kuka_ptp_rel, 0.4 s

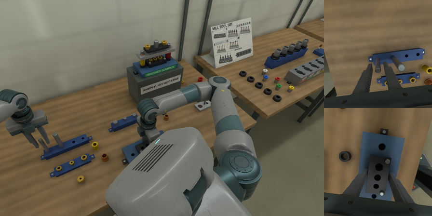R joints 81 41 -87 131 -98 92 0, 450 -160 46, 0 0 -100, -100 0 0, 64. L joints 100 40 -104 90 98 -83 49, 664 258 104, 0 0 -100, 0 -100 0, 33. Torso joints 694. Base. Camera -12 88 862, 57 -39 -72, -52 -85 5

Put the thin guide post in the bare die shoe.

L: PTP_REL {A1 0.04, A2 0.20, A3 0.04, A4 0.40, A5 -0.28, A6 0.29, A7 0.26}
L: GRIP(0.4)
